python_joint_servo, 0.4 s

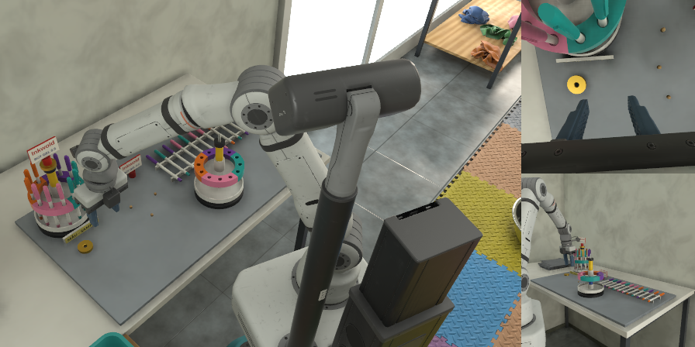R joints -57 23 102 -5 49 35, 370 446 104, 12 6 -99, 42 -91 0, 51. Torso joints 341. Base. Camera -464 499 1033, 62 -35 -70, -43 -90 6
arm.servo_j([-0.993, 0.402, 1.774, -0.095, 0.854, 0.614])
arm.gripper.move(0.051)
torso.move(0.341)
base.move(0.000, 0.000, 0.000)

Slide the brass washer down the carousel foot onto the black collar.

arm.servo_j([-1.068, 0.541, 1.677, -0.131, 0.790, 0.718])
